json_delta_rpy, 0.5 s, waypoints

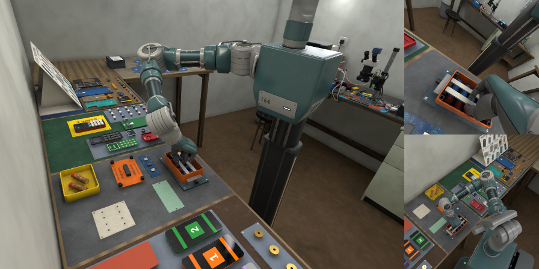R 326 -185 43, 9 -6 -99, -97 24 -10, 1, tips 16 35 125, 16 57 125, 7 45 63, -10 43 56, -22 41 51. Base. Camera 792 326 591, -64 -57 -52, -70 71 8

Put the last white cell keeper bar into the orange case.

{"arm": {"position": {"x": 2.6, "y": 0.0, "z": -2.8}, "rotation": {"roll": 0.0, "pitch": -0.1, "yaw": 0.0}, "grip": 0.00, "thumb": {"thumb_x": 1.9, "thumb_y": 14.6, "thumb_z": -4.6}, "index": {"index_x": 1.8, "index_y": -12.1, "index_z": -3.9}, "middle": {"middle_x": 0.0, "middle_y": 0.0, "middle_z": -0.1}, "ring": {"ring_x": -0.2, "ring_y": -0.6, "ring_z": -0.2}, "little": {"little_x": 0.4, "little_y": 0.0, "little_z": -0.1}}}
